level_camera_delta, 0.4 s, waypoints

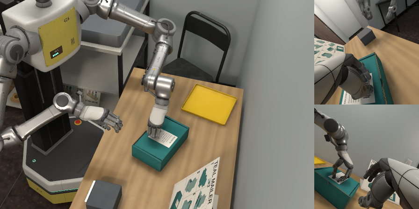R -126 1191 1015, 59 81 -7, 75 -57 -33, 50, tips 13 18 134, 25 84 135, 6 84 135, -12 85 131. L 49 1286 1074, 2 100 5, 27 -6 96, 15, tips 16 -34 134, 24 -65 134, 7 -65 134, -11 -67 131. Base. Camera 2137, 4 72 70, 100 -5 0

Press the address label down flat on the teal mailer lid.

R502500501500500500499t500500500i500500500m500500500r500500500 L501508502502500500506t500500500i501494502m500495503 B500500500
